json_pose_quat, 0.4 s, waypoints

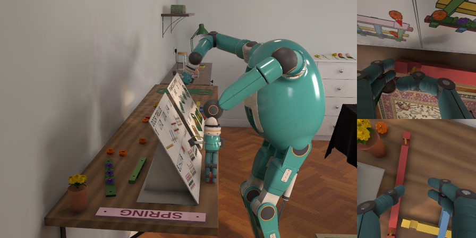R 446 -295 113, 42 -6 -91, 6 -99 9, 39, tips 0 -29 145, 12 27 147, -12 27 147. L 463 558 14, 5 17 -98, -25 -95 -18, 11, tips 0 -17 109, 12 -45 147, -12 -44 147. Base. Camera 795 1823 582, -16 -95 -27, -99 17 1
{"right": {"position": [0.446, -0.295, 0.113], "rotation": [0.038, 0.976, 0.038, 0.213], "gripper": 0.039, "thumb": [0.000, -0.029, 0.145], "index": [0.012, 0.027, 0.147], "middle": [-0.012, 0.027, 0.147]}, "left": {"position": [0.463, 0.558, 0.014], "rotation": [0.089, -0.988, 0.127, -0.013], "gripper": 0.011, "thumb": [0.000, -0.017, 0.109], "index": [0.012, -0.045, 0.147], "middle": [-0.012, -0.044, 0.147]}, "base": [0.000, 0.000, 0.000]}

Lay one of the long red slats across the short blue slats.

{"left": {"position": [0.453, 0.521, 0.014], "rotation": [0.087, -0.988, 0.127, -0.012], "gripper": 0.000, "thumb": [0.000, -0.020, 0.108], "index": [0.012, -0.039, 0.147], "middle": [-0.012, -0.042, 0.147]}}
